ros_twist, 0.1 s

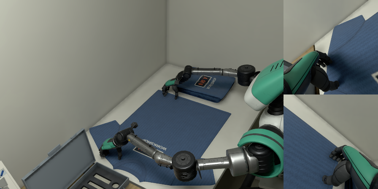R 756 -301 17, 0 1 -100, 100 -1 0, 60, tips 15 10 124, 21 84 126, 4 84 125, -12 85 122, -27 86 109. L 756 299 19, -1 -2 -100, -100 -1 1, 60, tips 15 -10 124, 21 -84 125, 4 -85 125, -12 -85 121, -27 -87 109. Base. Camera -79 1255 1255, 46 -68 -57, -84 -54 -4

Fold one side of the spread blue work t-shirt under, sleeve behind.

right_twist: {linear: {x: -0.001, y: 0.000, z: -0.005}, angular: {x: 0.00, y: 0.00, z: 0.00}}
right_gripper: {position: 0.060}
right_thumb: {thumb_x: 0.000, thumb_y: 0.000, thumb_z: 0.000}
right_index: {index_x: 0.000, index_y: 0.000, index_z: 0.000}
right_middle: {middle_x: 0.000, middle_y: 0.000, middle_z: 0.000}
right_ring: {ring_x: 0.000, ring_y: 0.000, ring_z: 0.000}
right_little: {little_x: 0.000, little_y: 0.000, little_z: 0.000}
left_twist: {linear: {x: -0.003, y: -0.001, z: -0.008}, angular: {x: 0.00, y: 0.00, z: 0.00}}
left_gripper: {position: 0.060}
left_thumb: {thumb_x: 0.000, thumb_y: 0.000, thumb_z: 0.000}
left_index: {index_x: 0.000, index_y: 0.000, index_z: 0.000}
left_middle: {middle_x: 0.000, middle_y: 0.000, middle_z: 0.000}
left_ring: {ring_x: 0.000, ring_y: 0.000, ring_z: 0.000}
left_little: {little_x: 0.000, little_y: 0.000, little_z: 0.000}
cmd_vel: {linear: {x: 0.000, y: 0.000}, angular: {z: 0.00}}
